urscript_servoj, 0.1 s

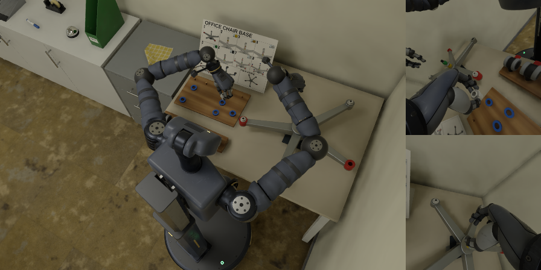R joints 102 15 -83 81 -117 98 -98, 621 -39 1058, 0 0 -100, 94 -34 0, 35, tips 15 22 124, 24 72 126, 7 72 126, -10 40 66, -21 39 60. L joints 81 62 -70 103 118 -80 -53, 461 221 968, 0 0 -100, 9 100 0, 19, tips 15 -29 124, 25 -63 126, 7 -63 125, -10 -43 56, -22 -42 51. Torso joints 616. Base. Camera -181 -432 2300, 28 38 -88, 68 -73 -11
servoj([1.7862, 0.2620, -1.4480, 1.4200, -2.0415, 1.7150, -1.7187]) # right
rq_move(162) # right
set_thumb([0.015, 0.022, 0.124]) # right
set_index([0.024, 0.072, 0.126]) # right
set_middle([0.007, 0.072, 0.126]) # right
set_ring([-0.010, 0.040, 0.066]) # right
set_little([-0.021, 0.039, 0.060]) # right
servoj([1.4093, 1.0770, -1.2170, 1.8056, 2.0651, -1.4021, -0.9320]) # left
rq_move(205) # left
set_thumb([0.015, -0.029, 0.124]) # left
set_index([0.025, -0.063, 0.126]) # left
set_middle([0.007, -0.063, 0.125]) # left
set_ring([-0.010, -0.043, 0.056]) # left
set_little([-0.022, -0.042, 0.051]) # left
set_torso([0.616])
set_base([0.000, 0.000, 0.0000])

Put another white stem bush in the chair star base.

set_thumb([0.015, 0.021, 0.124]) # right
set_ring([-0.010, 0.040, 0.065]) # right
rq_move(243) # left
set_thumb([0.017, -0.047, 0.119]) # left
set_index([0.022, -0.053, 0.123]) # left
set_middle([0.006, -0.055, 0.122]) # left
set_little([-0.021, -0.042, 0.051]) # left
set_base([-0.057, 0.000, -0.0172])
